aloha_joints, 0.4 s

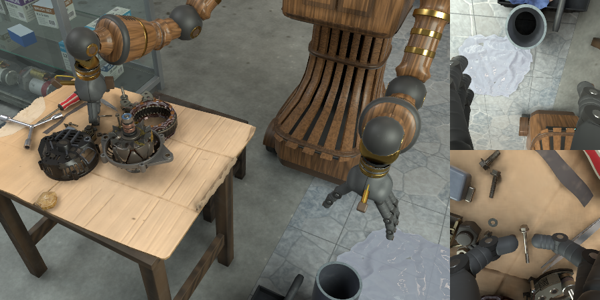R joints 39 25 67 13 -109 131, 620 -482 505, -3 -12 -99, -80 -59 10, 14, tips 0 -17 129, 23 102 130, 0 15 131, -23 102 129. L joints 26 0 88 0 -114 90, 579 237 456, 0 0 -100, 0 -100 0, 126, tips 0 76 145, 23 -74 147, 0 -74 147, -23 -74 147. Torso joints 376. Camera 1271 287 1242, -64 -37 -68, -48 88 -2
[0.449, 0.001, 1.540, 0.000, -1.990, 1.571, 1.00, 0.000, 0.076, 0.145, 0.023, -0.074, 0.147, 0.000, -0.074, 0.147, -0.023, -0.074, 0.147, 0.688, 0.433, 1.171, 0.220, -1.899, 2.295, 0.11, 0.000, -0.017, 0.129, 0.023, 0.102, 0.130, 0.000, 0.015, 0.131, -0.023, 0.102, 0.129, 0.376]

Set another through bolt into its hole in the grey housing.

[0.450, 0.000, 1.539, -0.001, -1.990, 1.570, 1.00, 0.000, 0.076, 0.145, 0.023, -0.074, 0.147, 0.000, -0.074, 0.147, -0.023, -0.074, 0.147, 0.690, 0.430, 1.161, 0.213, -1.897, 2.292, 0.00, 0.000, -0.010, 0.129, 0.023, 0.102, 0.130, 0.000, 0.007, 0.131, -0.023, 0.102, 0.129, 0.376]
